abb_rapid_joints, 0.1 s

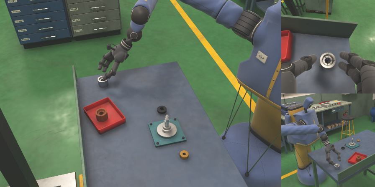R joints 132 62 -125 113 -68 -21 -115, 838 -503 942, 63 -22 -74, -33 -94 1, 59, tips 0 -42 176, 15 40 178, -15 40 178. Torso joints 465. Base. Camera 1358 667 1886, -40 -64 -66, -82 57 -5
MoveAbsJ [132.0,61.6,-125.3,113.2,-68.3,-20.6,-115.2], vmax, fine, tool0;
g_MoveTo 59.1;
Set_thumb [0.0,-41.7,176.3];
Set_index [15.2,40.2,178.4];
Set_middle [-15.2,39.6,178.2];
Set_torso [465.3];
Set_base [0.0,0.0,0.0];

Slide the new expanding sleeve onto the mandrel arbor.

MoveAbsJ [130.3,61.8,-125.5,113.3,-67.0,-22.1,-115.3], vmax, fine, tool0;
g_MoveTo 63.2;
Set_thumb [0.0,-43.7,177.3];
Set_index [15.2,41.3,178.4];
Set_middle [-15.2,42.5,178.2];
